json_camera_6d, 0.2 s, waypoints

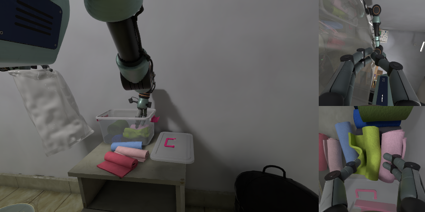R -111 99 861, -19 97 15, 18 -12 98, 51, tips 0 -34 146, 12 34 147, -12 33 146. L -470 -147 662, 98 20 3, 20 -95 -24, 0, tips 0 5 147, 12 -6 148, -12 -6 148. Base. Camera 388, -6 -97 -23
{"right": {"position": [-0.111, 0.099, 0.861], "rotation": [-0.965, -0.214, 0.153, 0.180, -0.115, 0.977], "gripper": 0.051, "thumb": [0.000, -0.034, 0.146], "index": [0.012, 0.034, 0.147], "middle": [-0.012, 0.033, 0.146]}, "left": {"position": [-0.470, -0.147, 0.662], "rotation": [0.018, -0.236, 0.971, 0.199, -0.951, -0.235], "gripper": 0.000, "thumb": [0.000, 0.005, 0.147], "index": [0.012, -0.006, 0.148], "middle": [-0.012, -0.006, 0.148]}, "base": [0.000, 0.000, 0.000]}

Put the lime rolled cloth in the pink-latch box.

{"right": {"position": [-0.109, 0.046, 0.854], "rotation": [-0.949, -0.287, 0.128, 0.181, -0.164, 0.970], "gripper": 0.051, "thumb": [0.000, -0.035, 0.146], "index": [0.012, 0.034, 0.146], "middle": [-0.012, 0.034, 0.147]}, "left": {"position": [-0.470, -0.147, 0.662], "rotation": [0.017, -0.237, 0.971, 0.199, -0.951, -0.236], "gripper": 0.000, "thumb": [0.000, -0.015, 0.136], "index": [0.012, 0.009, 0.140], "middle": [-0.012, 0.010, 0.140]}, "base": [0.000, 0.000, 0.000]}
